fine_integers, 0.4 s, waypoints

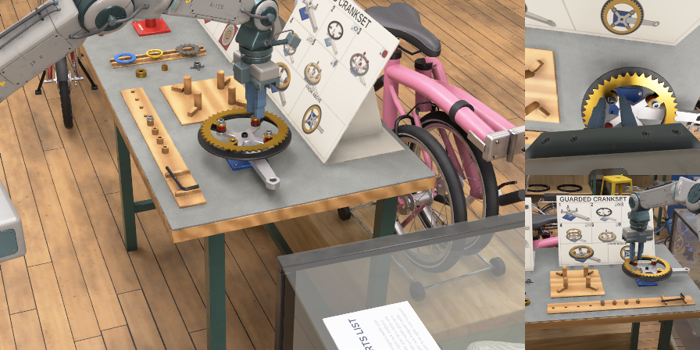R 704 -29 92, 0 0 -100, 7 -100 0, 22. Base. Camera -69 -1473 985, 40 74 -54, 88 -47 1
70433,-2934,9192,31384,1044,8,2171,0,0,0

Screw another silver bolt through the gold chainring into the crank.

70491,-2909,9167,31388,917,7,0,0,0,0
